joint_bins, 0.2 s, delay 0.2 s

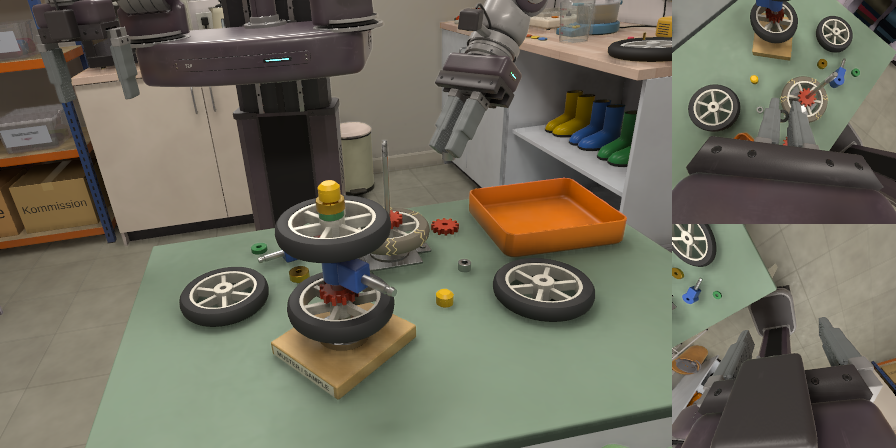R joints -6 6 17 123 0 33 6, 349 -155 261, 0 0 -100, 0 -100 0, 94. L joints 50 27 33 103 71 43 24, 384 352 168, 48 -43 -76, -67 -75 0, 16. Torso joints 779. Camera 1057 308 394, -88 -16 -45, -13 99 -9

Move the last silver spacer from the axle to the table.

128 128 128 128 128 128 128 255 129 159 126 102 115 130 122 28 128
